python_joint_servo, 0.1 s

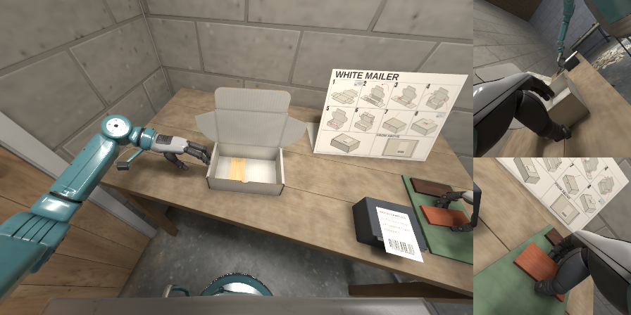R joints 97 108 -119 92 103 -22 -19, 335 -628 24, 2 -1 -100, 99 -13 2, 51, tips 15 9 124, 21 75 125, 4 75 125. L joints 41 34 -27 89 104 -78 -68, 474 130 91, -1 -47 -88, 2 88 -47, 72, tips 15 -3 125, 21 -90 126, 4 -90 126. Torso joints 273. Base. Head 0 52. Camera 157 1 521, 62 0 -78, 0 -100 0
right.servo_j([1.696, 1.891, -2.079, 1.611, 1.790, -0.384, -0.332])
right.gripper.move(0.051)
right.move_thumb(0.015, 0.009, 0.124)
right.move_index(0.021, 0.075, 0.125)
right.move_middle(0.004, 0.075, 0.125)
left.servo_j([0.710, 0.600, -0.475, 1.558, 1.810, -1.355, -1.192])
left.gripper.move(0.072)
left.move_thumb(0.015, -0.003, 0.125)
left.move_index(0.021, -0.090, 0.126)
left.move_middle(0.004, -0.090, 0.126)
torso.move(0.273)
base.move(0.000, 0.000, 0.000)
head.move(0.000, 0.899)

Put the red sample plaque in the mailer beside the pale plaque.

right.servo_j([1.713, 1.930, -2.031, 1.650, 1.738, -0.433, -0.295])
right.gripper.move(0.036)
right.move_thumb(0.017, 0.031, 0.121)
right.move_index(0.021, 0.064, 0.123)
right.move_middle(0.004, 0.069, 0.124)
left.servo_j([0.710, 0.602, -0.474, 1.563, 1.811, -1.355, -1.188])
left.move_thumb(0.015, -0.004, 0.125)
torso.move(0.272)
head.move(0.002, 0.898)
